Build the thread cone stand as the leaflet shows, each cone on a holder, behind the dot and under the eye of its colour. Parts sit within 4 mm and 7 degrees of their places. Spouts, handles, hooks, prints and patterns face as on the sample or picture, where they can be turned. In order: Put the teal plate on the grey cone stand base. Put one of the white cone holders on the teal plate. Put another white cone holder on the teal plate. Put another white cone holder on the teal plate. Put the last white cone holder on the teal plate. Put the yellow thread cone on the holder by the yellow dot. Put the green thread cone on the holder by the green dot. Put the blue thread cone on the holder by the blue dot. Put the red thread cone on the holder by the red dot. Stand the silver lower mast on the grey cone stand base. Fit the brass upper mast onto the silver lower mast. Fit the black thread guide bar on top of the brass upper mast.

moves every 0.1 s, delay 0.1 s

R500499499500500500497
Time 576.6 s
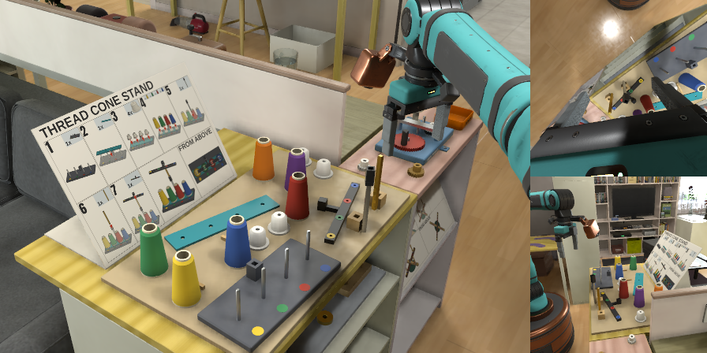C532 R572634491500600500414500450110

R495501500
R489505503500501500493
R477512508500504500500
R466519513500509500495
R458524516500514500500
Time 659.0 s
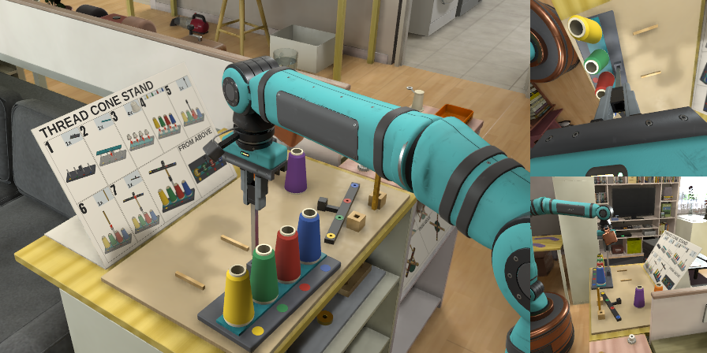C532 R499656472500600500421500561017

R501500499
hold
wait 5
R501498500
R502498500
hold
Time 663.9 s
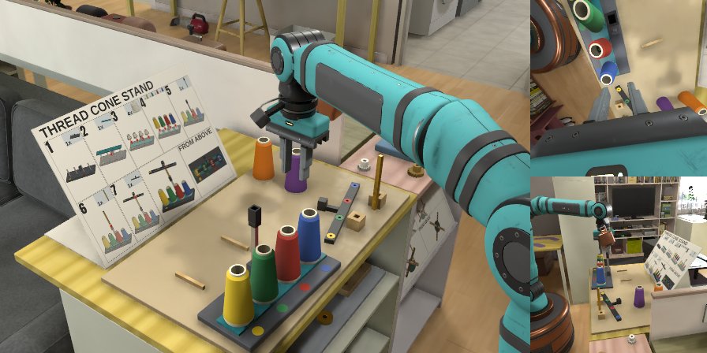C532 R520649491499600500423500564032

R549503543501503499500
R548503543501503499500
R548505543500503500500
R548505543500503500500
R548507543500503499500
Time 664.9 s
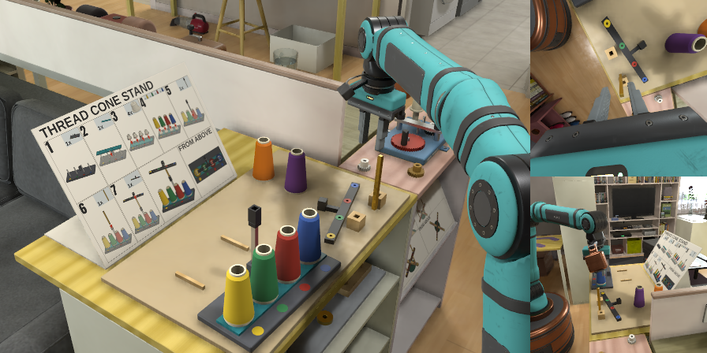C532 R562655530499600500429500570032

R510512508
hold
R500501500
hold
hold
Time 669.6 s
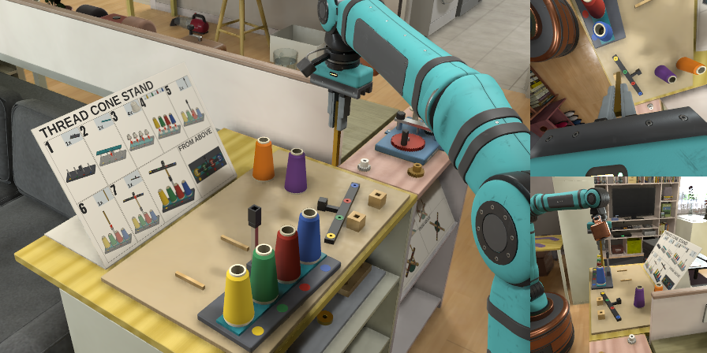C532 R537633507500600501426500567009

R452488454499496501500
R451489454500496500500
R451491454500497500500
R452493455500497500500
R455497458
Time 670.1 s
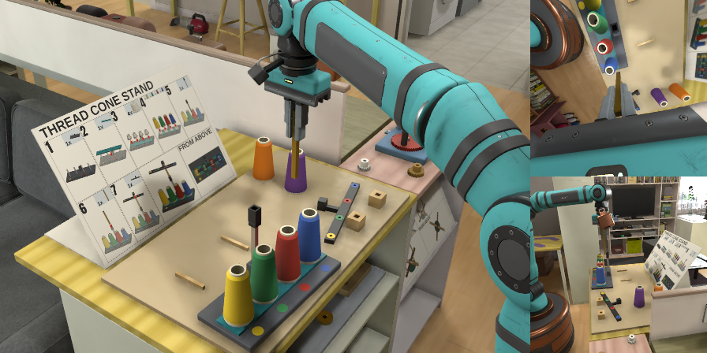C532 R515628487501600500423500563009

R460502462500498501500
R471508473
R483510483
R493508493
hold
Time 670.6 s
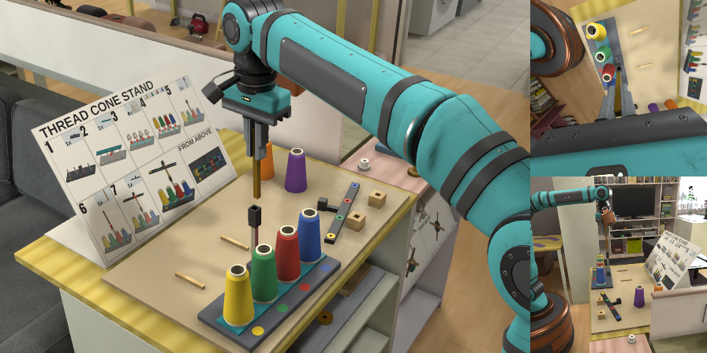C532 R500630472500600501421500561009

hold
hold
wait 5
R502499500
hold
R502499500
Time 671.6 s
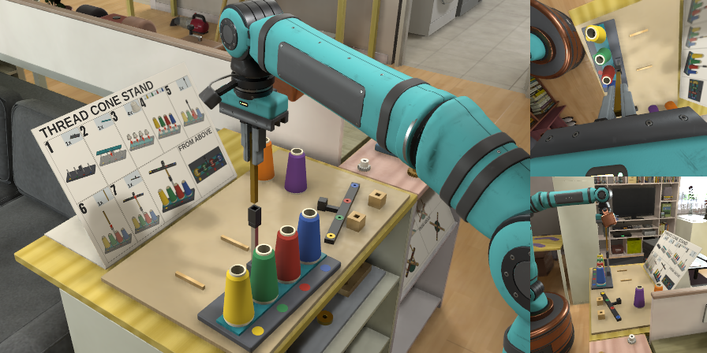C532 R499631471500600500421500562009

hold
hold
R501503499499500500500
R501507499
R501509500
R501509500
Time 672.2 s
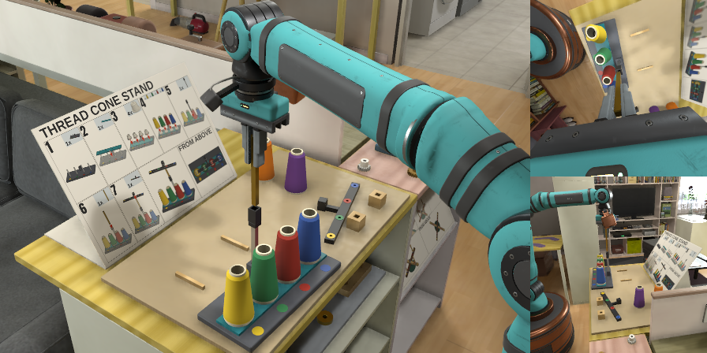C532 R499633472500600499421500562009

R501510499
R501512499
R500515499
R500518499
R500519499
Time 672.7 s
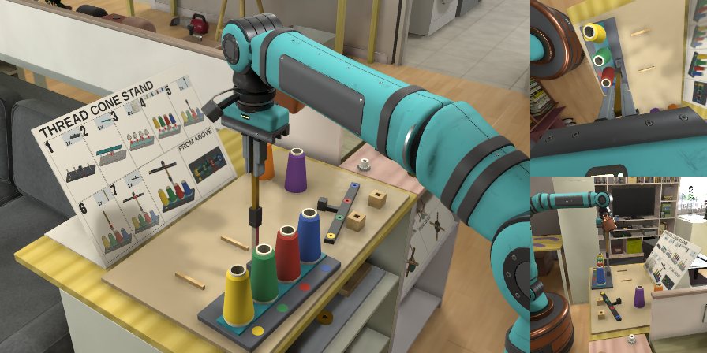C532 R499638472500600500421500562009

R500516499
R501507499
R501501499
hold
R500500499
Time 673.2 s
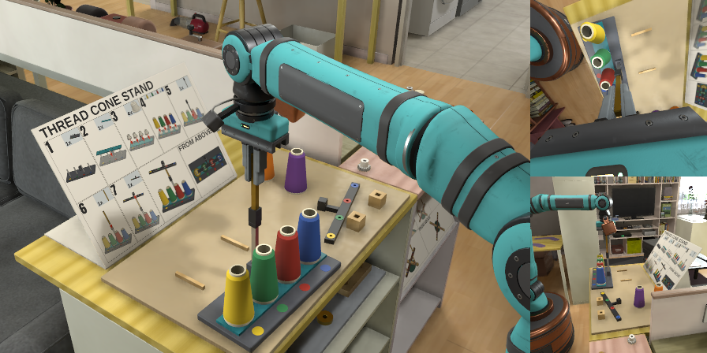C532 R499642471499600500421500562009

hold
hold
R501500499500500500516
hold
hold
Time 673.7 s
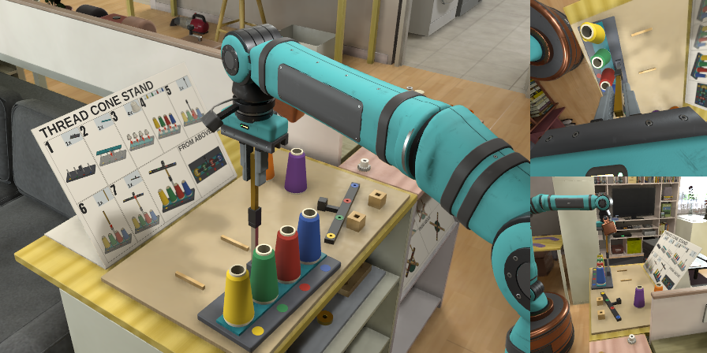C532 R499642471500600500421500562025

R501498499
R501494499
R501486499
R501473499
R500459499
R501454501
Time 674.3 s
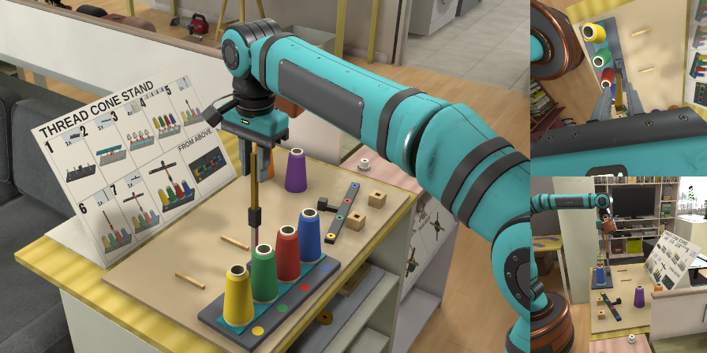C532 R499638471500600500421500562025

R503458504
R508473511500502500503
R514490521500505500500
R520507531500510500503
R524521538500516500500
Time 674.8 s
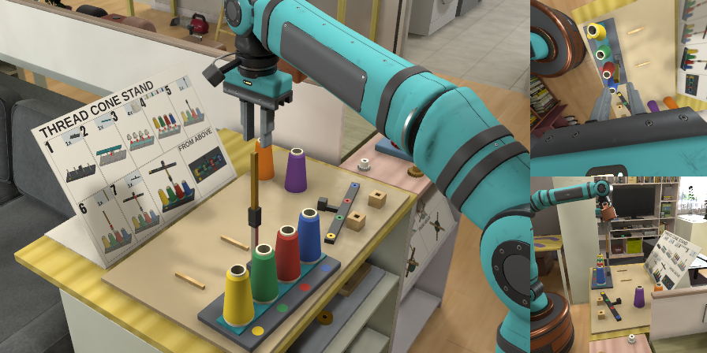C532 R501623475500600500423500563028

R525529539500520500504
R525532538500522500500
R524533536500523500503
R523535536501523500500
R522536536501523500503
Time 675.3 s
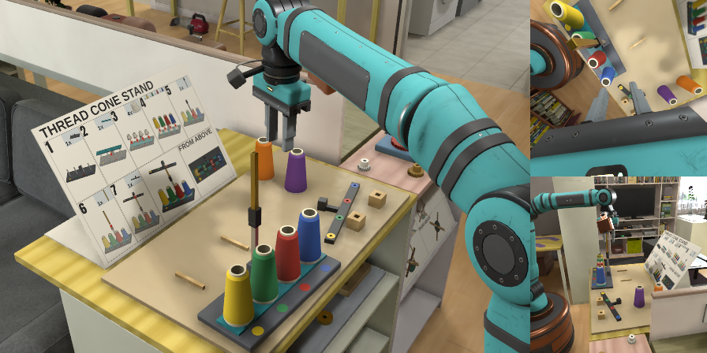C532 R511635492499600499444500583038

R523535535501523499500
R523535535500523499500
R522535535500522499500
R522535535500522500500
R521536535501523500500
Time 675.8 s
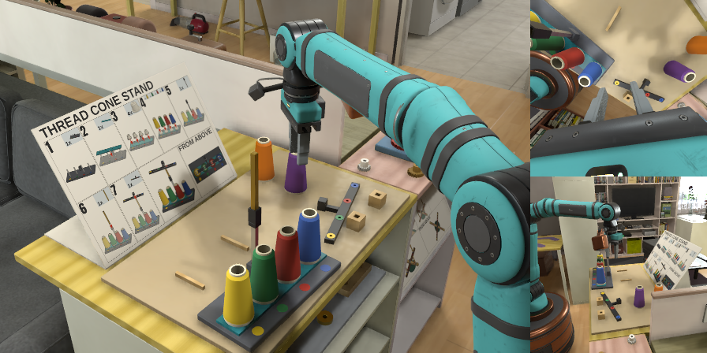C532 R521652508500600500477500597041

R522537534501523500500
R521538533500523500500
R521539533500522500500
R520540532500522499500
R519542529501520499500
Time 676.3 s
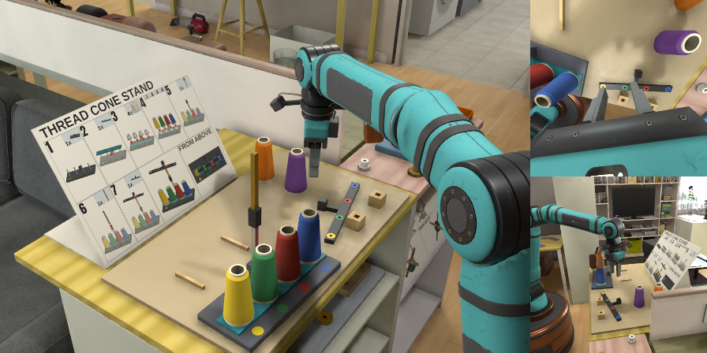C532 R530669524499600500512501599041

R516544525501517499500
R512541519500511500500
R507532511500506500500
R503520504
R501509500
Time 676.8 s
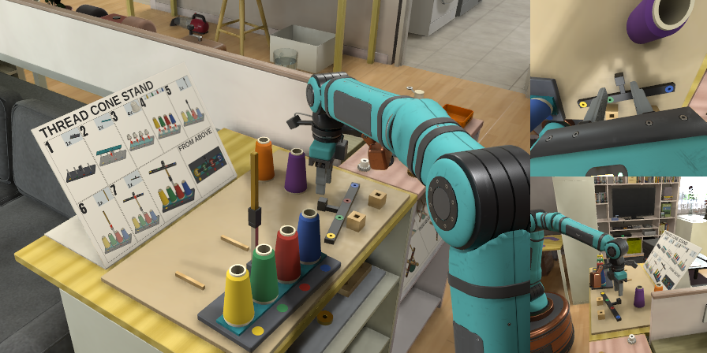C532 R537688535500600500534501594041

R500501499
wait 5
R499498499
hold
R499498498
hold
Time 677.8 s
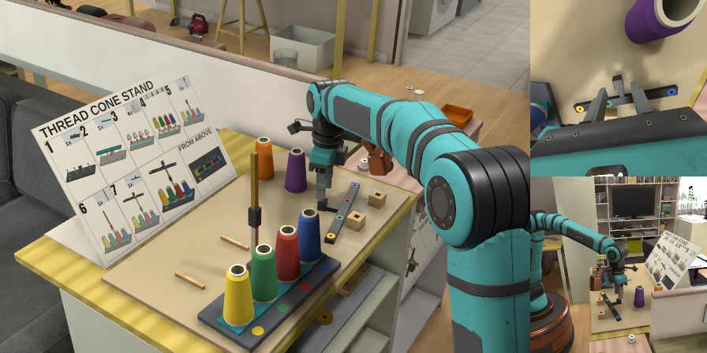C532 R537690535500600500535500594041

hold
hold
R499503499
R499508499
R499516499
R500521499
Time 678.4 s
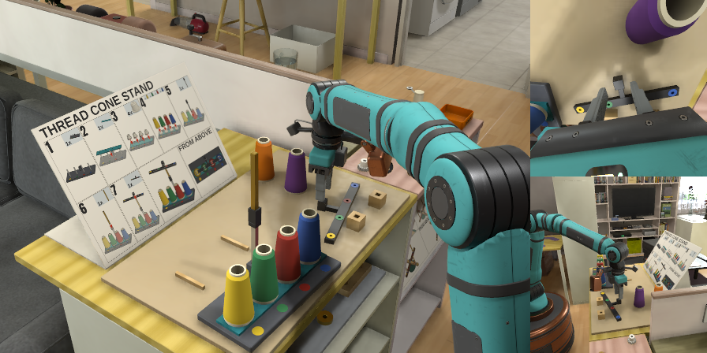C532 R537691535500600500535500594041

R500520499
R500516499
hold
R500503498
hold
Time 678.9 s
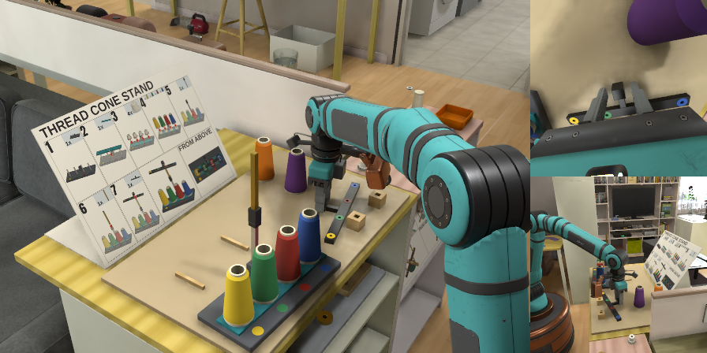C532 R537699535500600500535500594041

R500499499500500500460
hold
hold
hold
R499497498
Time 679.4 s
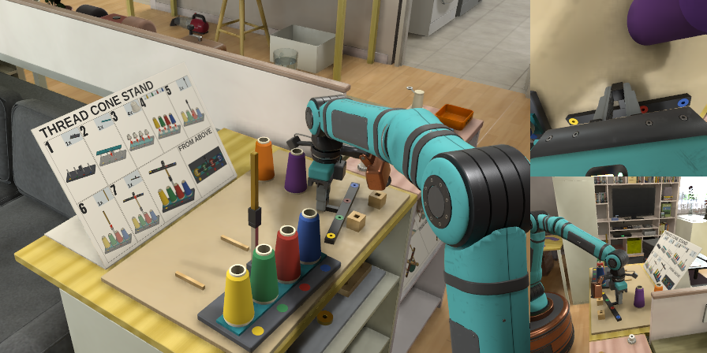C532 R537700535500600500535500594019

R499491498
R499481498
R499465497500501500500
R497452494500502500500
R494442489500503500500
R491438484500504500500
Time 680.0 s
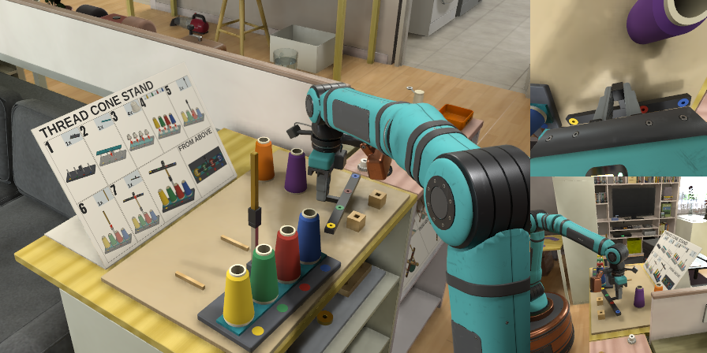C532 R537690535500600500536500593019

R488438479500505500500
R485441475500506500500
R482444469500506500500
R479448465500506500500
R476451461500506500500
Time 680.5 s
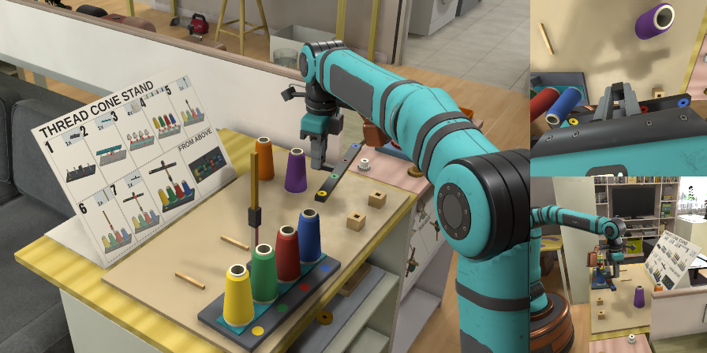C532 R531664526500600500543500590019

R475454459500506500500
R474457456500505500500
R473460454500505500500
R473461453499505500500
R472461453499506500500
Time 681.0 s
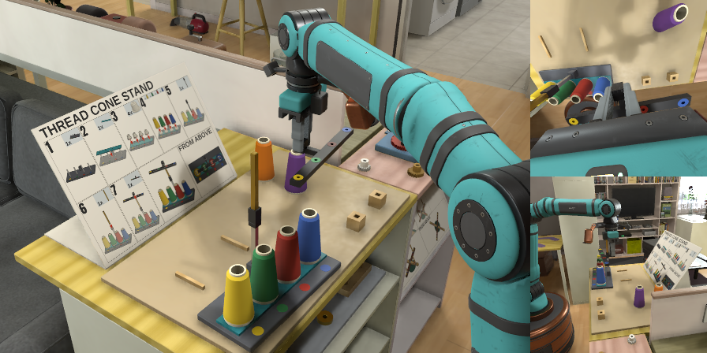C532 R521644507500600501551499586019

R473462454499506500500
R472463453500506501500
R472464452500505501500
R472466452500504501500
R474473456499503500500
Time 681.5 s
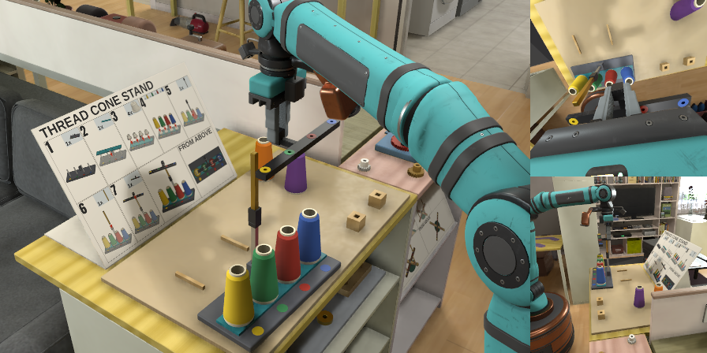C532 R508628487500600501559500581019

R478482463
R485494474499501500500
R491503484
R497506493
hold
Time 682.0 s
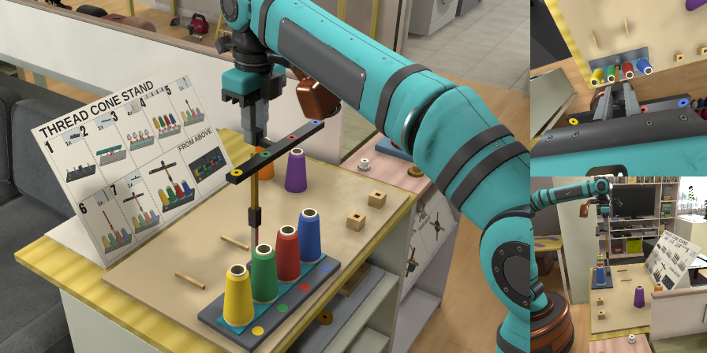C532 R499621472500600500561500579019

hold
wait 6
R502499499
hold
hold
hold
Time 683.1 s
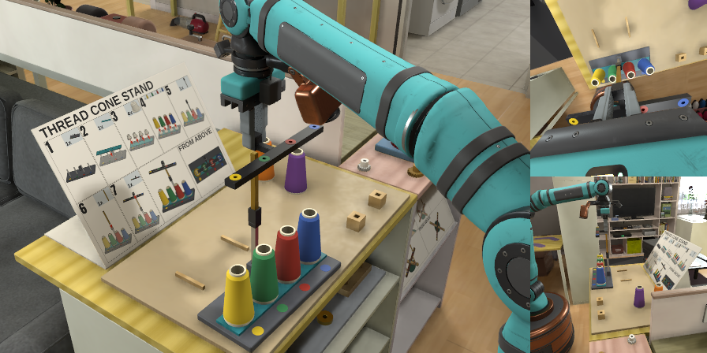C532 R499623471500600500561500579019

hold
R501502500
R501505500
R501508500
R501508499
R501507499
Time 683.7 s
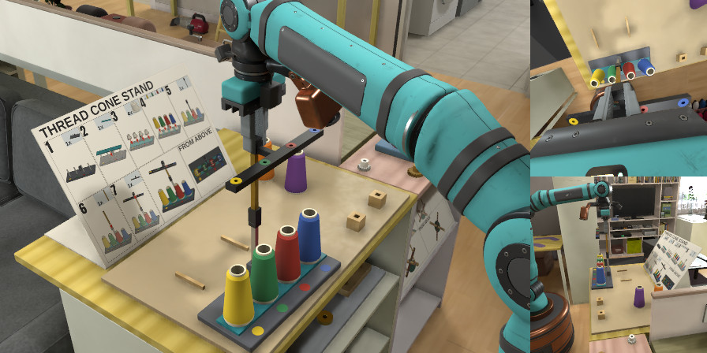C532 R499625472500600500561500579019

R501508499
R500511499
R500515499
R500515499
R500513499
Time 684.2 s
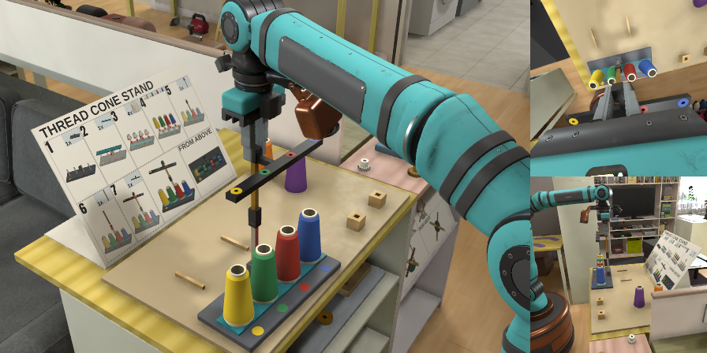C532 R499630471500600500561500579019

R500505499
R500501500
R500500500499500499500
hold
R501500499
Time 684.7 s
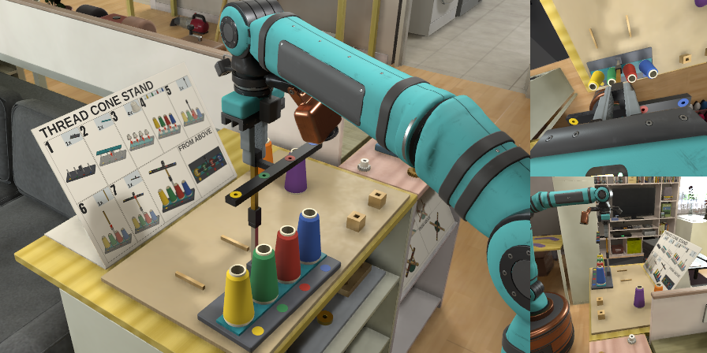C532 R499631472500600500561500579019

hold
hold
R501500499500500500522
hold
hold
hold
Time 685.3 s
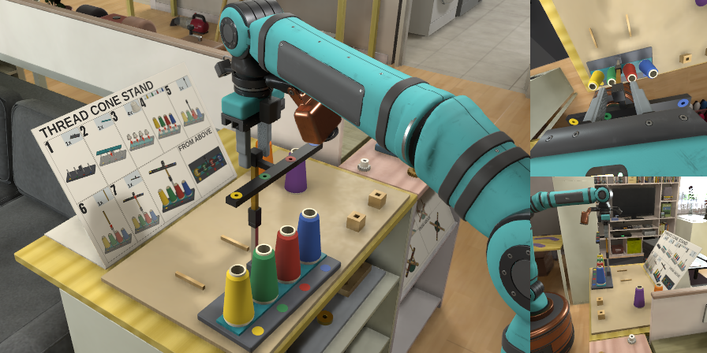C532 R499631471500600499561500579041

R501494499
R501487499
R501475499501500500529
R501462499501500501500
R505453492502500503540
R513452481503500504540
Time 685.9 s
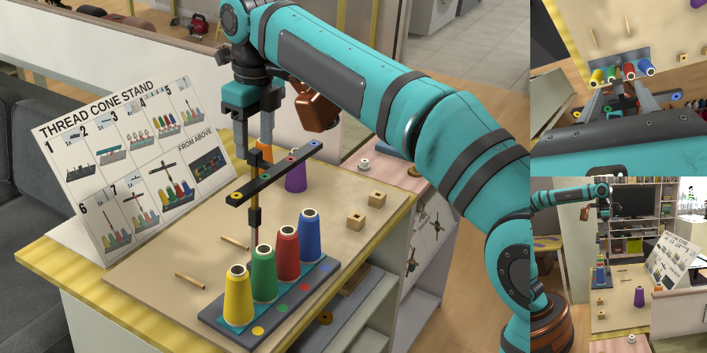C532 R499624471500600500561500579066

R521460469504500505526
R526471462504500505500
R524483465503500504500
R519490474502500503500
R512495484
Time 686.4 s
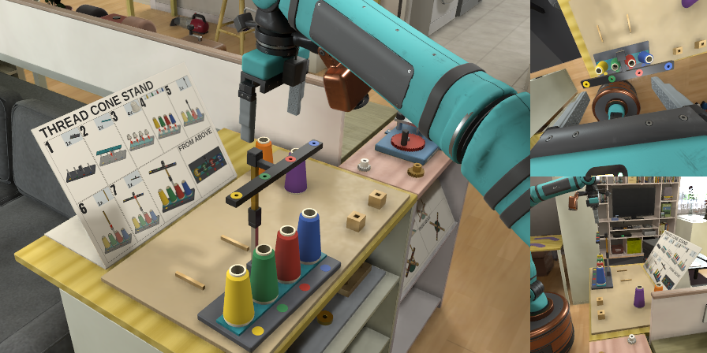C532 R508608460493600505561500579110

hold
hold
hold
hold
hold
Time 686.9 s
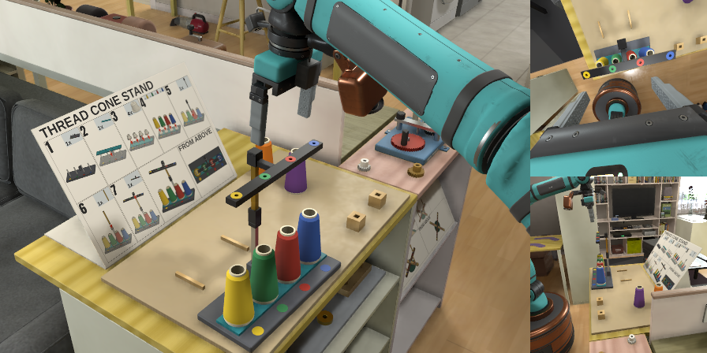C532 R510607456492600506561500579110

hold
hold
hold
hold
hold
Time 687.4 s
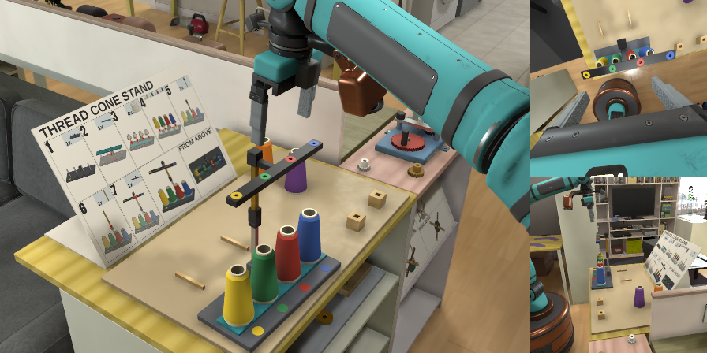C532 R510607456492600506561500579110

hold
hold
hold
hold
hold
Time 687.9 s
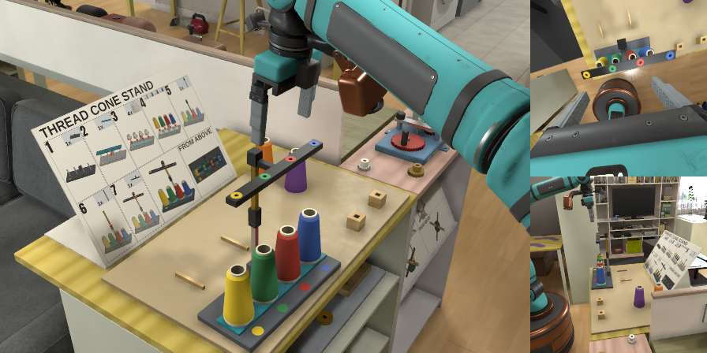C532 R510607456492600506561500579110

done
